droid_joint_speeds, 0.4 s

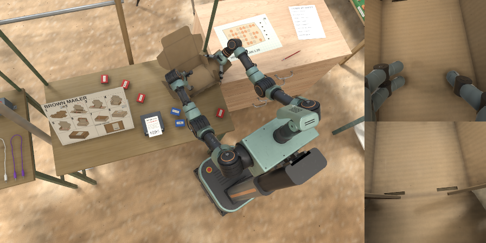R joints 48 2 50 38 -95 4, 650 -122 13, 4 59 -80, 100 -3 2, 126, tips 0 -102 126, 12 101 130, -12 103 129. L joints 48 -7 51 29 -95 1, 643 46 23, 1 -55 -84, -99 11 -8, 59, tips 0 39 146, 12 -38 146, -12 -37 147. Torso joints 695. Base. Camera 40 595 1601, 24 -22 -95, -54 -84 6

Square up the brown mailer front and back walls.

[-0.01, -0.10, 0.00, -0.07, 0.05, 0.05, 0.00, 0.000, 0.000, 0.000, 0.000, 0.000, 0.000, 0.000, 0.000, 0.000, 0.00, 0.00, 0.01, 0.00, 0.00, 0.00, 0.55, 0.000, 0.000, 0.000, 0.000, 0.000, 0.000, 0.000, -0.003, 0.002, 0.000, 0.000, 0.000, -0.003]
